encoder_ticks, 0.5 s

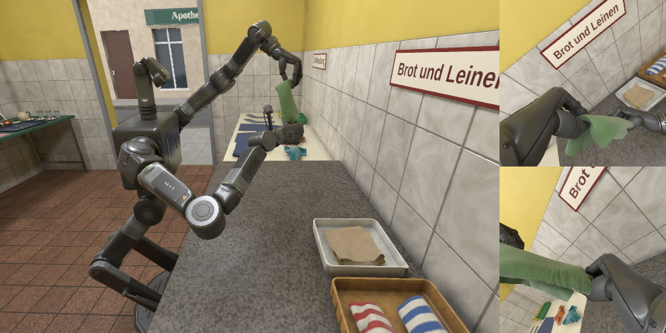R joints 67 40 -49 106 -127 31 -71, 567 -31 357, 15 99 -3, 99 -15 0, 0, tips 13 44 124, 21 52 126, 3 52 126, -13 47 121, -28 49 109. L joints 128 6 -76 49 88 -86 35, 560 -14 502, 7 -13 -99, -96 25 -10, 0, tips 15 -38 125, 22 -52 126, 4 -53 126, -13 -47 122, -27 -49 109. Torso joints 292. Base. Camera 376 -971 604, 2 91 -41, 100 -3 -3
2815,2498,1489,3252,607,2402,1241,0,13,44,124,21,52,126,3,52,126,-13,47,121,-28,49,109,3502,2119,1182,2608,3048,1067,2441,0,15,-38,125,22,-52,126,4,-53,126,-13,-47,122,-27,-49,109,292,0,0,2048

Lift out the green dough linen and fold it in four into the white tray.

2815,2497,1490,3252,607,2402,1241,0,20,78,105,19,31,116,5,42,120,-13,47,121,-28,49,109,3502,2118,1182,2607,3048,1067,2441,0,20,-74,106,19,-31,116,4,-42,120,-13,-46,121,-27,-49,109,292,0,0,2048
